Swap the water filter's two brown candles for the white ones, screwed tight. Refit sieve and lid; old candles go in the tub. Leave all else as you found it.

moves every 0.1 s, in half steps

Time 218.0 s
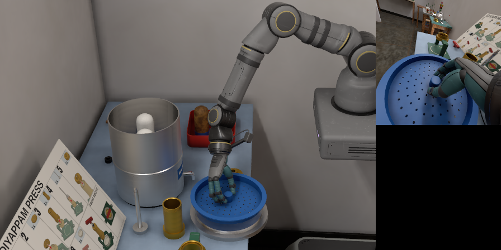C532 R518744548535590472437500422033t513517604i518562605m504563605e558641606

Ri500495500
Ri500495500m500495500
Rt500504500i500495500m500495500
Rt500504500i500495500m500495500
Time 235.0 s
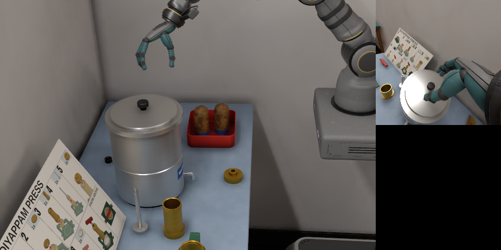C532 R474660583504593463401497483059t513503604i518575605m503575606e577618607

hold
hold
hold
hold
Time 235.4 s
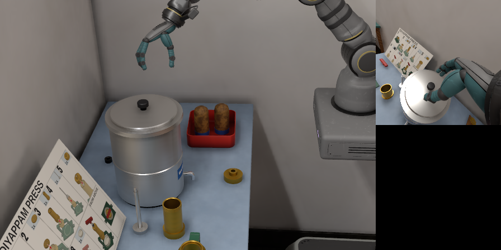C532 R474660583504593463401497483059t513503604i518575605m503575606e577618607

done
